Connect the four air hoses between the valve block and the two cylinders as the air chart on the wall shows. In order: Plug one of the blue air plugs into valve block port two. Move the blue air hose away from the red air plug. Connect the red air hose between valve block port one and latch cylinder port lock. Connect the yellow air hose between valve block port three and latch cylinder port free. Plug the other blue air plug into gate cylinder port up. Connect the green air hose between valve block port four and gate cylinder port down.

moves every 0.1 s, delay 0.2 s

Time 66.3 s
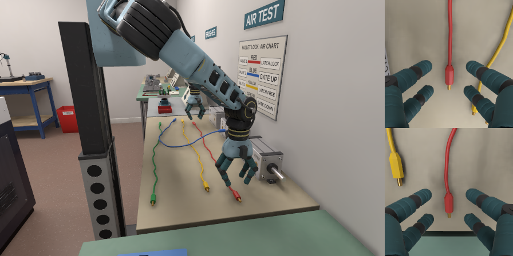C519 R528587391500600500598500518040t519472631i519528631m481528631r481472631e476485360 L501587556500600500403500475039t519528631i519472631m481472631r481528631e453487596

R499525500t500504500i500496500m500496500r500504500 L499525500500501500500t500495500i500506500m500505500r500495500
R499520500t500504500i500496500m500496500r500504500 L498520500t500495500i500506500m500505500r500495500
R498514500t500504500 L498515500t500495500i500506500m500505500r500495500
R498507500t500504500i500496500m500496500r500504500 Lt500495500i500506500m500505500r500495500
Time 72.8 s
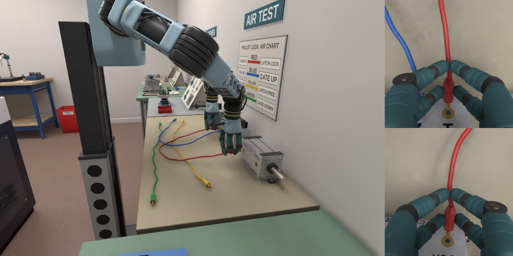C519 R532586439497600499475500597000t519494632i519509632m481514631r481488630e496496382 L521586509498600500483500599000t519508632i519493632m481487630r481513631e484492563

R505499502 L505499501
R505499501 L505499502
R506499501 L506499502
R506499502 L506500502
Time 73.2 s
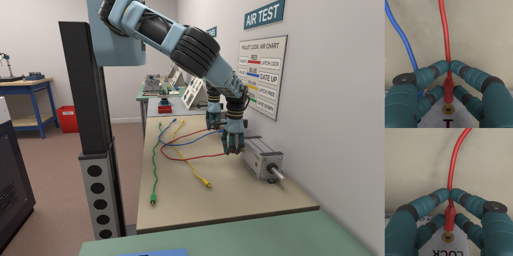C519 R535586439497600499475500597000t519494632i519509632m481514631r481488630e497496384 L523586509497600500482500598000t519508632i519493632m481487630r481513631e484492562

R506499502 L506500502
R506499502 L506500501
R507499502 L507499502
R509499502 L509500502
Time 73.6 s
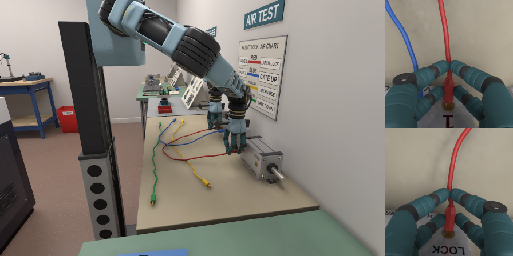C519 R536586439497600499475500597000t519494632i519509632m481514631r481489630e498497385 L525586509498600500482500598000t519507631i519493632m481487630r481513631e485492561

R510500502 L509500502
R509500502 L509500502
R510499502 L510499503
R512499502 L512500503
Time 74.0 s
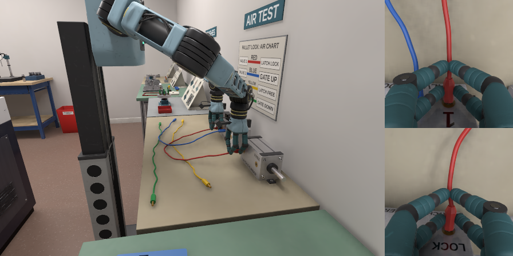C519 R538586440496600499475500597000t519494632i519509632m481514631r481489630e498497387 L526586509497600500483500598000t519507631i519493632m481487630r481513631e485493560

R513500503 L514500503
R513500503
hold
R507499502 L507500502
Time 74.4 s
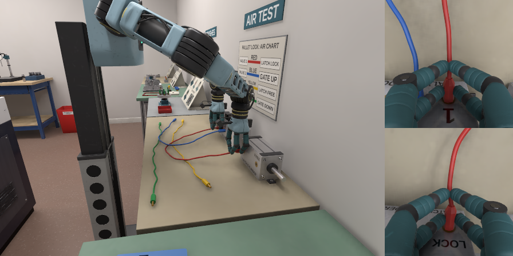C519 R539586440496600499475500597000t519494632i519509632m481514631r481489630e499497388 L527586510497600500483500598000t519507631i519493632m481488630r481513631e485493559

R504499501 L505500501
R502499501 L502500501
R500499501 L500500501
R498499500 L498500501
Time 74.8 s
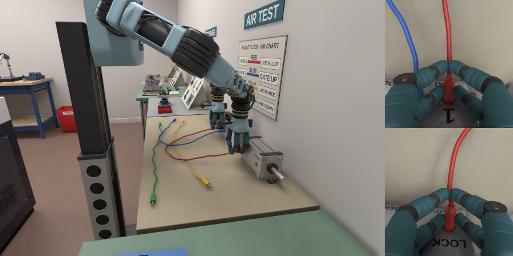C519 R539586440496600499475500597000t519494632i519509632m481514631r481489630e499497387 L527586510497600500482500598000t519507631i519493632m481488630r481513631e485493559

R496499500 L496500500
R496499500 L496500500
R496499500
hold
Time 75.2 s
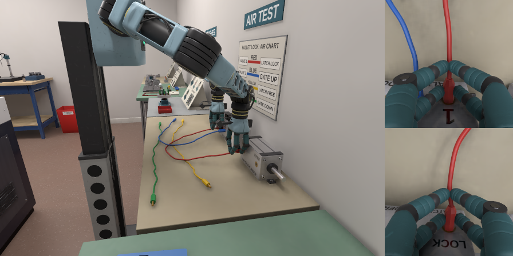C519 R539586440497600499475500597000t519494632i519509632m481514631r481489630e498497386 L527586510498600500482500598000t519507631i519493632m481488630r481513631e485493560

hold
R497499500t500519489i500472483m500473485r500525486 L498499500t500483490i500528482m500525486r500473485
R498499500t500506495i500487492m500485493r500512494 Lt500495496i500513492m500513494r500486493
Rt500488499i500508499m500504499r500493500 Lt500513500i500491499m500494500r500505499
R498498500t500479500i500519500m500514500r500484501 L498498500t500519500i500479499m500485501r500515500
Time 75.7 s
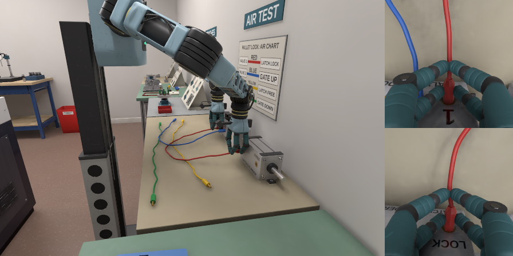C519 R539586440497600499475500597000t519494632i519509632m481514631r481489630e498497386 L527586510498600500482500598000t519507631i519493632m481487630r481513631e485492561

R497494500t500477500i500522500m500515500r500482501 L497495500t500522501i500476500m500483501r500516500
R496489500t500486500i500516500m500513500 L496490500t500513500i500483500
R493482499500501500500t500495500i500507500m500506500r500494500 L492482500500499500500i500493500m500494500r500506500e501488508
R489477499500503500500i500501500m500501500r500499500 L487476499500497500500m500499500r500501500e500484512
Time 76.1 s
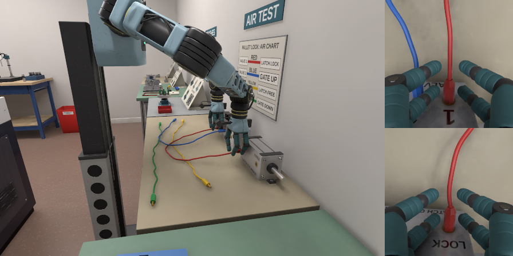C519 R538585440497600499475500597035t519473631i519525631m481525631r481475631e498496385 L526585509498600500482500598034t519526631i519475631m481475631r481525631e485492561

R484476498500508500500t500501500 L479475499500492500500e498485515
R480479497500513500500 L472477500499487500500e494486520
R477485495500518500500 L469484507500482500500t500499500
R476489493500521500500 L468490515500479500500
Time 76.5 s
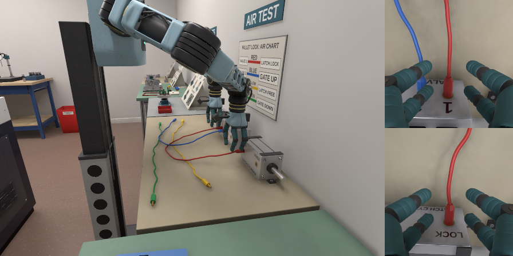C519 R535578439497600499480500598041t519471631i519528631m481528631r481472631e496493380 L522578509498600500477500597040t519529631i519472631m481472631r481528631e484487566

R477494490500522500500 L471496525500477500500
R479497486500523500500 L473499532500477500500
R481499483500523500500 L474501536500477501500
R482500480500523500500 L475501538500477501500
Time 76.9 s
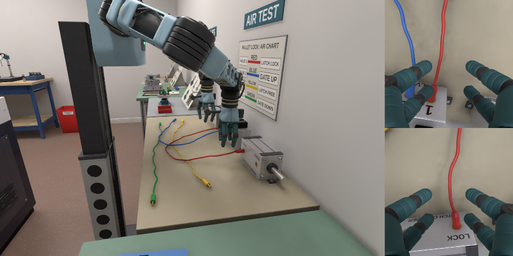C519 R527575436498600500504500600040t519472631i519528631m481528631r481472631e491492374 L512574514499600499454500589040t519528631i519472631m481472631r481528631e478485576

R482501479500523500500 L475502538500477500500
R482502478500523500500 L476502538501477500500
R483503478500522500500e485491485 L476504538501476500500
R484504478499522500500 L476505538501477500500
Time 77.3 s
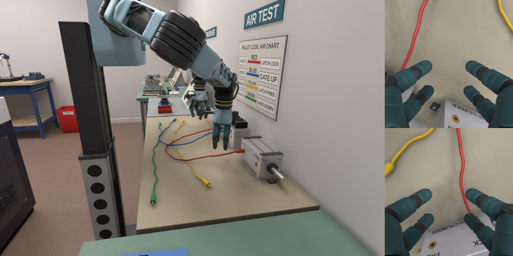C519 R521575430498600501531500595040t519472631i519528631m481528631r481472631e485490368 L504575527500600499432501574040t519528631i519472631m481472631r481528631e468484587

R484505479499523500500 L476506538500477500500
R484507479499523500500 L476507538500477500500
R484508479500523499500 L476507538500477500500e467494518
R484508479500523499500 L476508538501477500500
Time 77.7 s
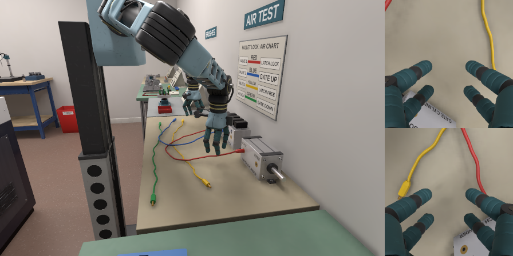C519 R516576423499600501555500584040t519472631i519528631m481528631r481472631e480487363 L497577540500600499415501553040t519528631i519472631m481472631r481528631e456483595

R483509478500523499500 L476509537501477500500
R483511478499522500500 L477511536501477500500
R483514477499521500500 L478514534501478501500
R484516478499520500500 L480516530500479501500
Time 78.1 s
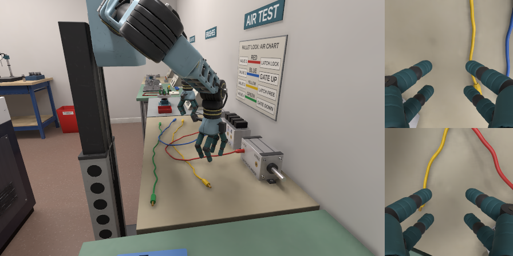C519 R511579415500600501575499566040t519472631i519528631m481528631r481472631e474485359 L489580552500600499404501528040t519528631i519472631m481472631r481528631e445481600

R486516482500516500500 L485515523500483500500
R489513486500512500500 L489512516501488500500
L494507509
hold
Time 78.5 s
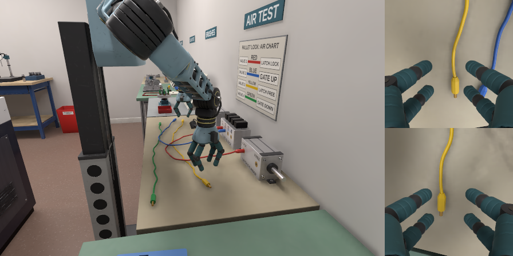C519 R506584409500600500587500550040t519472631i519528631m481528631r481472631e471484358 L484584561500600499400500507039t519528631i519472631m481472631r481528631e440481602

L499501501500499500500
R499500499
hold
hold
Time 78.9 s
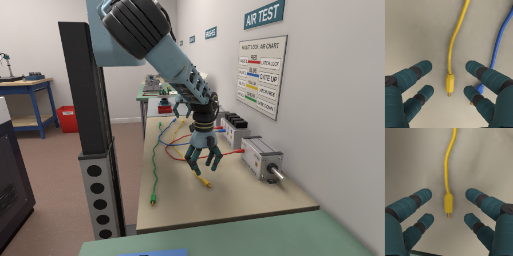C519 R505586407500600500589500545040t519472631i519528631m481528631r481472631e471484357 L482586564500600500400500502039t519528631i519472631m481472631r481528631e438482602

hold
hold
hold
R500500499
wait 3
R498504500 L498504504500501500500
R498509500 L498509509500502500500
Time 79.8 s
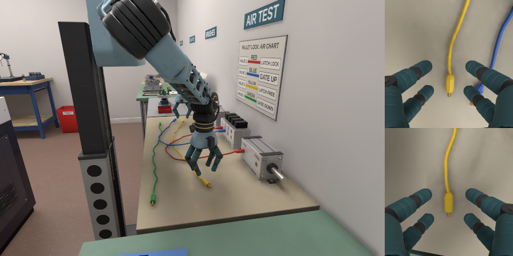C519 R505586407500600500589500545040t519472631i519528631m481528631r481472631e471484357 L482586564500600500400500502039t519528631i519472631m481472631r481528631e438482602

R498513501 L497513512
R499515501 L497515512500502499500
R499517500 L498518508500502499500
R499519500 L498519505
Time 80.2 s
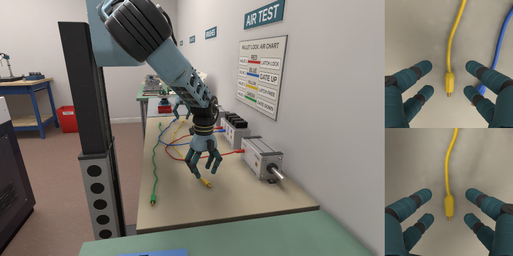C519 R505589407500600500589500545040t519472631i519528631m481528631r481472631e471486358 L482589566500600500400500503039t519528631i519472631m481472631r481528631e439482602

R499517500 L499517502
R499513500 L499513500
R499508500
hold
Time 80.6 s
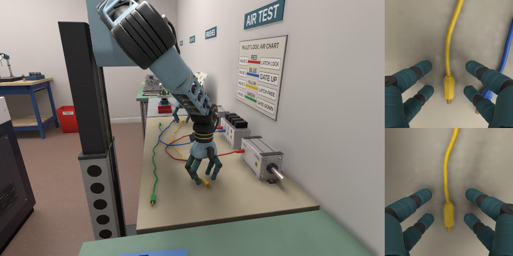C519 R505595407500600500589500545040t519472631i519528631m481528631r481472631e473489360 L482595568500600500400500505039t519528631i519472631m481472631r481528631e440484601

hold
L499500500
hold
hold
R499500500t500505500i500495500m500495500r500505500 L499501500t500496500i500505500m500505500r500495500
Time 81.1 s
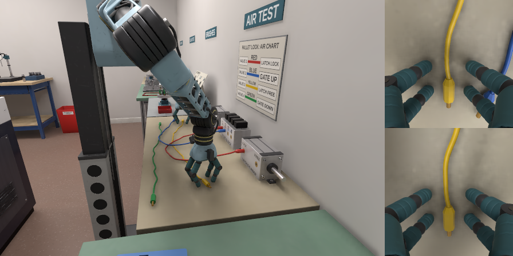C519 R505597407500600500589500545040t519472631i519528631m481528631r481472631e473490360 L482597568500600500400500505039t519528631i519472631m481472631r481528631e441485601

R499501500
Ri500495500r500505500 L499501500t500496500i500505500m500505500r500495500
Rt500505500i500495500m500495500r500505500 Lt500496500i500505500m500505500r500495500
Rt500505500i500495500m500495500r500505500 Lt500496500i500505500m500505500r500495500
Ri500495500r500505500 Lt500496500i500505500m500505500r500495500
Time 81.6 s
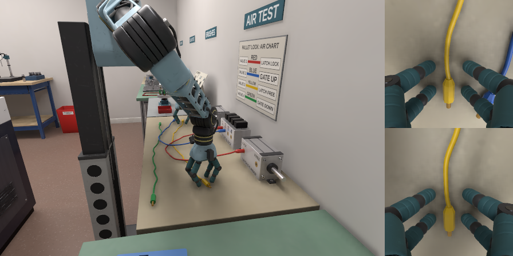C519 R505597407500600500589500545030t519477631i519523631m481523631r481476631e473490360 L482597568501600500400501505030t519523631i519477631m481476631r481524631e441485600

Rt500505500i500495500m500495500r500505500 Lt500496500i500505500m500505500r500495500
Rt500504500i500495500m500496500r500505500 Lt500496500i500505500m500505500r500495500
Rt500504500i500495500m500496500r500505500 Lt500496500i500505500m500505500r500495500
Rt500505500i500495500m500496500r500505500 Lt500496500i500505500m500505500r500495500
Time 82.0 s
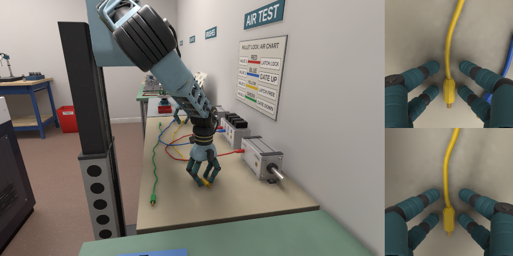C519 R505597407500600500589500545019t519483631i519519631m481518631r481480631e473490360 L482597568501600500400501505019t519518631i519482631m481480631r481518631e441485600

Ri500495500m500496500r500505500 Lt500496500i500505500m500505500r500495500
Rt500505500i500495500m500496500r500505500 Lt500496500i500505500m500505500r500495500
Rt500505500i500495500m500495500r500505500 Lt500496500i500505500m500505500r500495500
Rt500505500i500495500m500501500r500503500 Lt500496501i500505500m500501500r500501500
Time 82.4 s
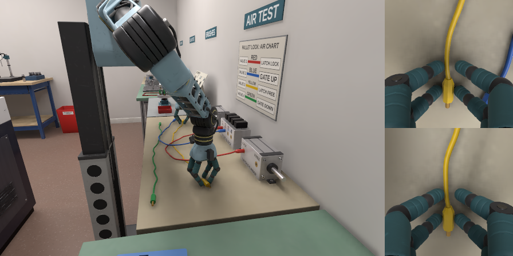C519 R505597407500600500589500545009t519488631i519513631m481514631r481484631e473490360 L482597568501600500400501505009t519514631i519488631m481484631r481514631e441485600

Rt500505500i500495500m500501500r500501500 Lt500496501i500505500r500501500
Rt500505500i500495500 Lt500495500i500506499
Rt500506500i500494500 Lt500494500i500506500
Rt500507499i500493499 Lt500494499
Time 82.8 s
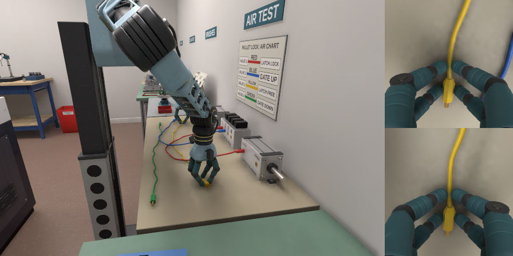C519 R505597407500600500589500545002t519492632i519510632m481515631r481485632e473490360 L482597568500600500400500505002t519510632i519491632m481484632r481515631e441485601

Rt500503499i500492499 Lt500493499i500502499
Rt500510495i500486494m500488496r500512496 Lt500493497i500510496m500509497r500491497
Rt500517491i500476487m500477490r500523490 Lt500486493i500521489m500520492r500481492
Rt500523487i500469480m500470484r500530484 Lt500480488i500530482m500529485r500472485
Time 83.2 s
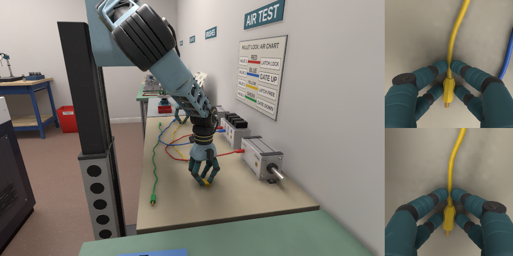C519 R505596407500600500589500545001t519492633i519509633m481515631r481485631e473490360 L482596568500600500400500505001t519508633i519491632m481485631r481514631e441485601

Lt500478488i500532480m500529484r500471484
hold
Li500531481
hold
hold
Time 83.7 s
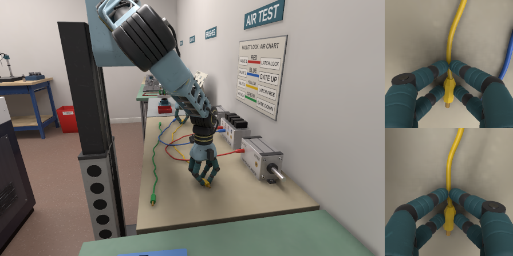C519 R505597407500600500589500545000t519492632i519508632m481513631r481488631e473490360 L482597568500600500400500505000t519508632i519492632m481488631r481513631e441485601

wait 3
R500498501500497500500 L501497499500502500500
R501492502500494500500 L502491497500506500500
R503484504500488499500 L507481491500511500500e503491501
R505477505500483499500 L512473484500516500500
R508476505500479500500 L521468475500520500500
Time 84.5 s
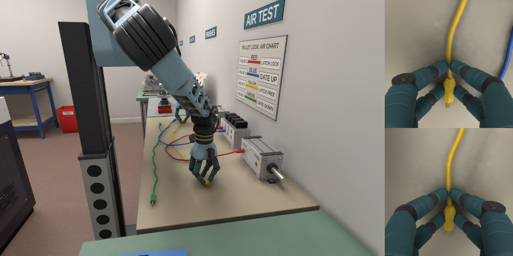C519 R505595408500600500587500549000t519492632i519508632m481513631r481488631e473490360 L483595568500600500400500509000t519508632i519492632m481488631r481513631e441485601

R511479504500477500500 L528468467500522500500
R514482503500477500500 L533471460500523500500
R516485502500476500500 L534476455500524500500
R516486502500476500500 L532482449500524500500
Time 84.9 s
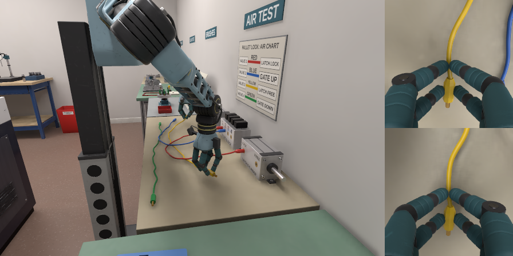C519 R509587409500600500571500571000t519492632i519508632m481513631r481488631e473486359 L491584557500600500406500534000t519508632i519492632m481488631r481513631e447482599

R515486502500476500500 L529488445500524500500e548504474
R515486502500476500500 L527492442500523500500e549505469
R515486502500476500500 L525493440499523500500e548504465
R516488502500476500500 L524495440499523500500
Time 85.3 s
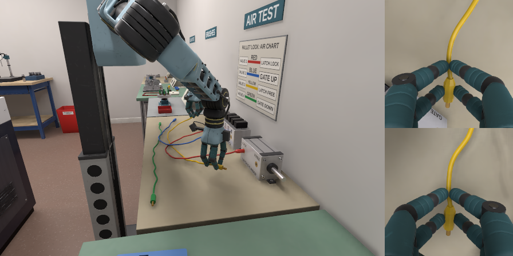C519 R515583410500600500549500587000t519492632i519508632m481513631r481488631e475485360 L502579540500600500419500559000t519508632i519492632m481488631r481513631e463483591

R517490502500476500500e511499506 L522497439499524500500
R519492502500476500500e512500507 L520499439499524500500
R519493502500476500500e512500507 L518500438500523499500
R519496502500476500500 L517501438499523499500
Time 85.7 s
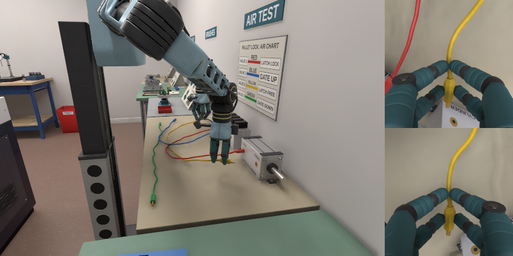C519 R521579411500600500522500598000t519492632i519508632m481513631r481488631e478485361 L510578519499600500438500579000t519508632i519492632m481488631r481513631e477486578

R519498502500476500500 L517502438499523499500
R520501501500477500500 L517503441499523500500
R519506501500479500500 L517506446500521500500
R518512501499483500500 L516511458499516499500
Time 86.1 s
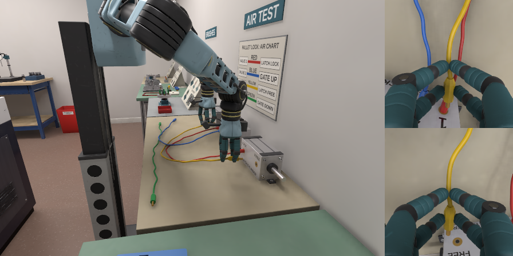C519 R528579411499600500494499600000t519492632i519508632m481513631r481488631e481485363 L516579498499600500462500592000t519508632i519492632m481488631r481513631e486490560

R516517502499488499500 L515516472499511499500
R512518503 L512517487499506499500
R508515503500497499500 L509515496t499479488
R504509502 L504510501
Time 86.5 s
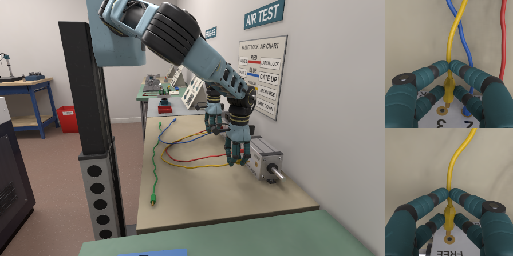C519 R533583411499600500479500598000t519492632i519508632m481513631r481488631e484488366 L521583487498600500476500597000t519508632i519492632m481488631r481513631e488493548

hold
hold
R499499501 L499500501
hold
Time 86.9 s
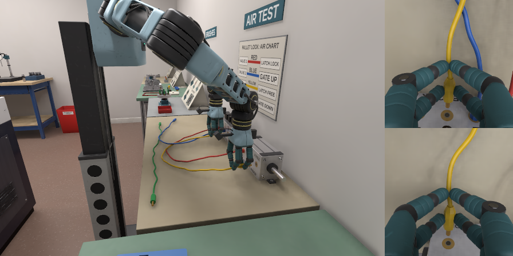C519 R535586411499600500477500597000t519492632i519508632m481513631r481488631e486490369 L523586486499600499477500597000t519508632i519493632m481488631r481513631e488496545

hold
hold
hold
R499499502
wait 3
R499498501 L500500501
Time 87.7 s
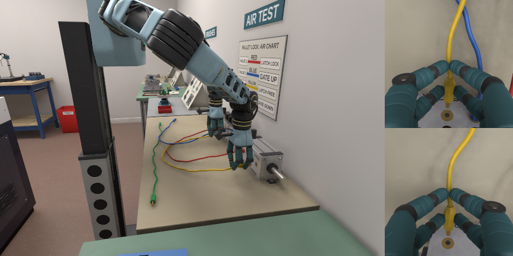C519 R535586411499600500477500597000t519492632i519508632m481513631r481488631e486490369 L523586486499600499477500597000t519507632i519493632m481488631r481513631e488496545

R501498502 L502500502
R503499502 L503499502500500501500
R504499502 L504499502
R504499502 L504499502
R504499501 L505499502500501501500
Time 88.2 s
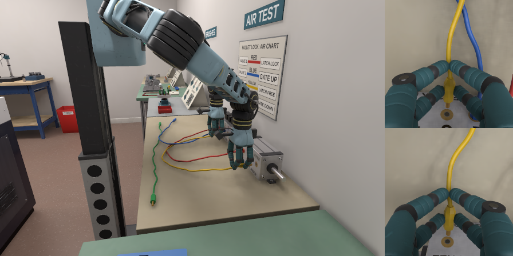C519 R536586412499600500477500597000t519492632i519508632m481513631r481488631e487490369 L524586486498600499477500597000t519507632i519492632m481488631r481513631e488496544

R504499501 L505499502
R505499502 L505499502
R505499502 L505499502e502498494
R506499502 L506499502
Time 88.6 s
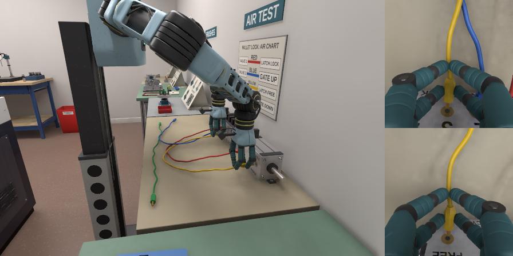C519 R538586412499600500477500597000t519492632i519508632m481513631r481488631e488491370 L526586487497600500478500597000t519507631i519492632m481488631r481513631e488496543

R506499502 L506499502
R506499502 L505499502
R505499502 L506500502
R506499502 L507500502
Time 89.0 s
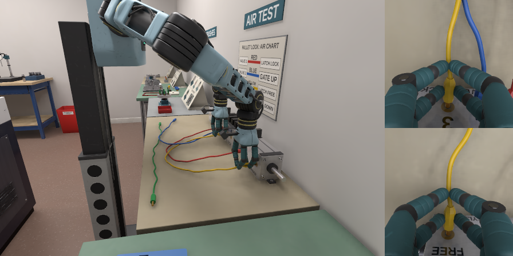C519 R540586412499600500477500597000t519492632i519508632m481513631r481488631e489491371 L528586487497600500478500597000t519507631i519492632m481488631r481513631e488495542

R508499502 L508500502
R509499503 L509500503
R509499503 L509500503
R510499503 L510500503
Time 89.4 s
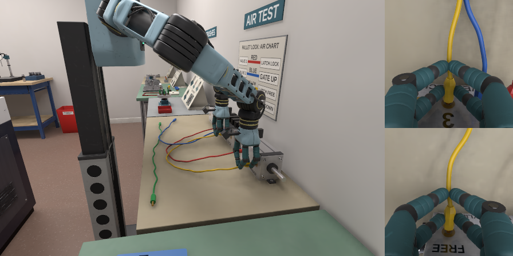C519 R542586413499600500477500597000t519493632i519508632m481513631r481488631e490492373 L530586487497600500478500597000t519506631i519493632m481488631r481513631e488496540

R511499503 L511500503
R513500503 L513500503
R513500503 L513500504
L511501503
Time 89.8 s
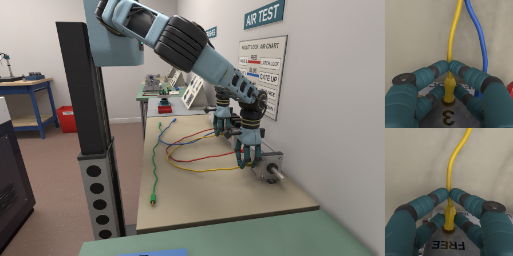C519 R542586413499600500477500597000t519493632i519508632m481513631r481488631e491493375 L530586487496600500478500597000t519506631i519493632m481488631r481513631e488496538

R508499503 L508500503
R505499502 L506500502
R503499502 L503500502
R501499502 L501500502
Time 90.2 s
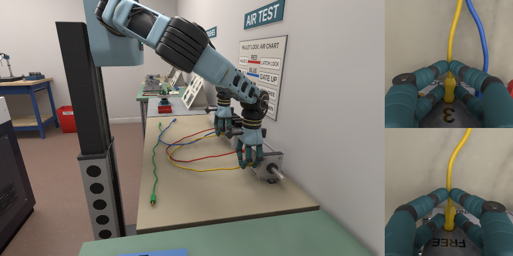C519 R543586413499600500477500597000t519493632i519508632m481513631r481488631e492493375 L531586488496600500478500597000t519506631i519493632m481488631r481513631e488497538

R498499501 L499500501
R496499501 L497500501
R496499501 L496500501
R496499501 L496500501
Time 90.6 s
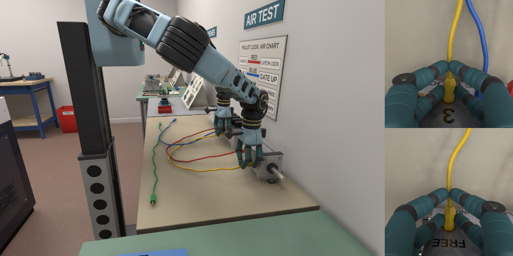C519 R543586413499600500477500597000t519493632i519508632m481513631r481488631e491492374 L531586488497600500478500597000t519506631i519493632m481488631r481513631e488496540

hold
hold
R497499501 L498500501t500481489
R498499501t499514492i500479487m500480490r500519490 Lt500489493i500520488m500519490r500479489
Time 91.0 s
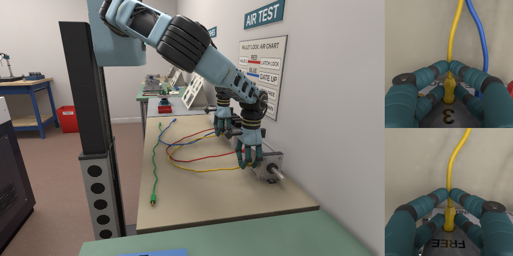C519 R543586413500600500478500597000t519493632i519508632m481513631r481488631e490492373 L531586488497600500478500597000t519506631i519493632m481488631r481513631e488496541

Rt499496497i500500496m500498497r500501497 Lt500506499i500499497m500501498r500497497
R498498501t499482499i500517499m500512500r500486500 L498498501t500519500i500482499m500486500r500512500
R497494501t500479500i500520499m500515500r500484500 L497494501t500522501i500478500m500483501r500515500
R495488500t500482501i500520501m500517501r500483501 L495489500i500479501m500482501r500516501
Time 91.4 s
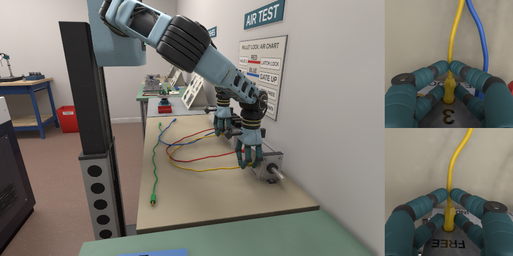C519 R543586413499600500478500597006t518488630i519510630m481515630r481485630e490492373 L531586488497600500478500597005t519512630i519491630m481486630r481515630e488496541

R491481499500501500500t500492500i500510500m500509500r500492500e496488491 L490481499500499500500t500508500i500489500m500491500r500509500
R486475498500504500500t500498500m500503500 L484475499500497500500t500502500i500497500m500498500r500503500
R480475497500509500500 L475474501500494500500e503482522
R473478496500514500500r500501500 L467477506500491500500r500499500
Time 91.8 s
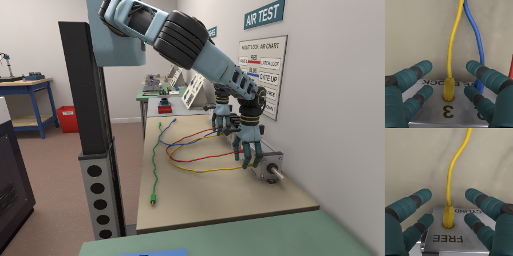C519 R541581413500600500479500598041t519471631i519528631m481529631r481471631e488489370 L528581487497600500477500597041t519529631i519471631m481471631r481529631e489493544

R468484494500519500500 L464484516500488500500
R464490492500522501500 L464490527500486500500
R463495490500523501500 L466496538500485500500
R462498489500523501500 L468499545500485501500
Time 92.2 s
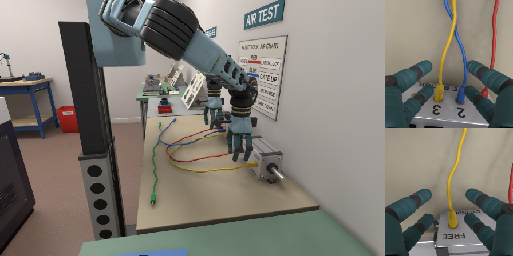C519 R531575410500600500498500600041t519471631i519528631m481529631r481472631e482485363 L518575491499600499465500594040t519529631i519472631m481472631r481528631e488488555

R462500488500523501500 L469501548500484501500
R463500488500524500500 L469501549500484501500e476492545
R462501487500524500500 L469502550500484500500e473491544
R462501487500524500500 L469501550501485500500
